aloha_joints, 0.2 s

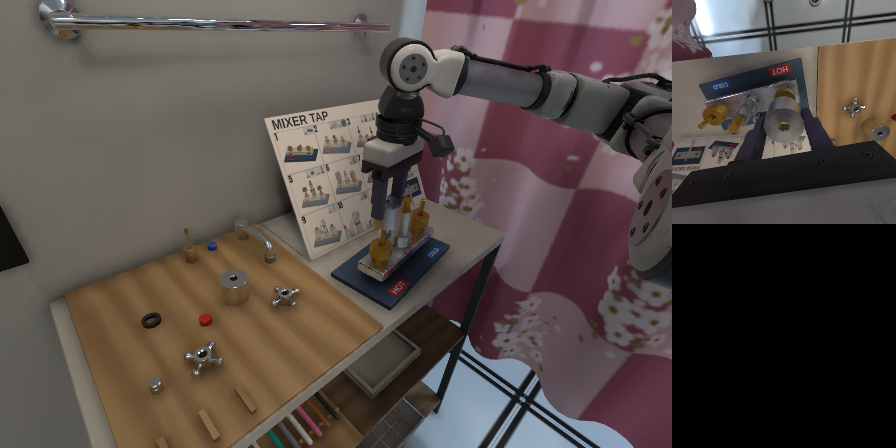R joints 66 90 -80 128 96 -98 45, 612 -18 168, -1 -1 -100, -30 96 0, 48. Torso joints 655. Base. Camera 232 351 451, 70 -49 -53, -54 -84 5
[1.158, 1.562, -1.401, 2.238, 1.674, -1.718, 0.786, 0.44, 0.655, 0.000, 0.000, 0.000]

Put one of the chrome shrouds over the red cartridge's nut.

[1.161, 1.543, -1.430, 2.244, 1.646, -1.707, 0.786, 0.35, 0.655, 0.000, 0.000, 0.000]
